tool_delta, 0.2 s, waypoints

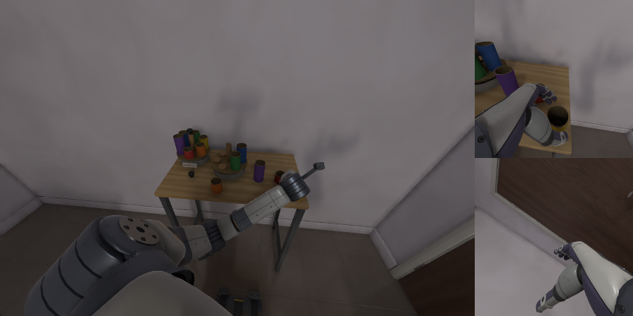R 502 176 123, 22 -10 97, 97 -5 -22, 96, tips 15 -12 123, 21 106 124, 4 106 125, -13 107 122, -28 104 102. L 271 509 480, 60 78 20, 32 0 -95, 68, tips 16 -5 125, 24 -88 126, 7 -88 125, -10 -40 66, -21 -39 60. Head 41 37. Camera 588, 0 60 80, 100 0 0

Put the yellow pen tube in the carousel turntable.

R500500500 L493500515500500500501t500500500i500500500m500499500l500500500
